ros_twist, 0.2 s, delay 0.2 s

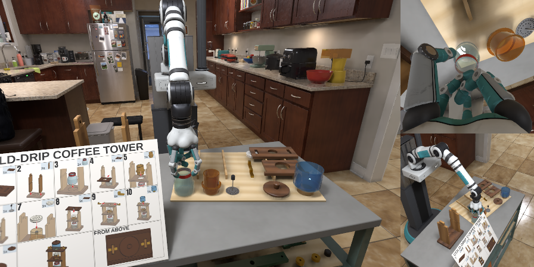R 699 -50 108, 0 0 -100, 100 -2 0, 78, tips 0 -47 146, -19 7 93, 27 38 147, -27 38 147, 8 3 130. Base. Camera 1380 -133 502, -91 19 -37, 21 98 -2

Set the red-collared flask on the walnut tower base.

twist: {linear: {x: 0.000, y: 0.000, z: -0.006}, angular: {x: 0.00, y: 0.00, z: 0.00}}
gripper: {position: 0.078}
thumb: {thumb_x: 0.000, thumb_y: 0.000, thumb_z: 0.000}
index: {index_x: 0.000, index_y: 0.000, index_z: 0.000}
middle: {middle_x: 0.000, middle_y: 0.000, middle_z: 0.000}
ring: {ring_x: 0.000, ring_y: 0.000, ring_z: 0.000}
little: {little_x: 0.000, little_y: 0.000, little_z: 0.000}
cmd_vel: {linear: {x: 0.000, y: 0.000}, angular: {z: 0.00}}
